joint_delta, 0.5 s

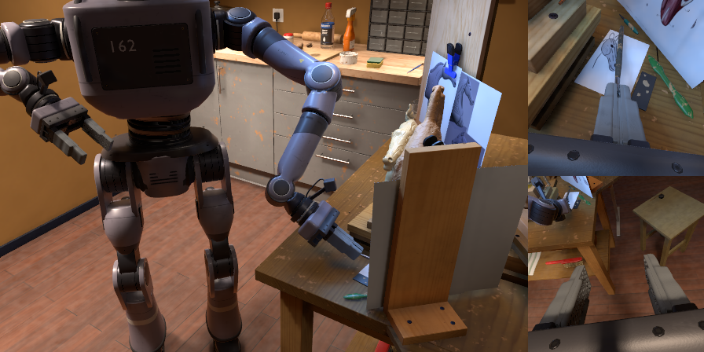R joints 91 64 -102 137 45 -32 -134, 410 -107 1057, 53 65 -53, 77 -64 -1, 60. L joints 68 37 -113 76 -161 77 128, 552 407 820, 52 67 -52, 79 -61 0, 1. Torso joints 433. Camera 1277 74 1413, -87 17 -46, 20 98 -2

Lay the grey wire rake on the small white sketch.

R499500500500498500501500 L491483485472509479515515
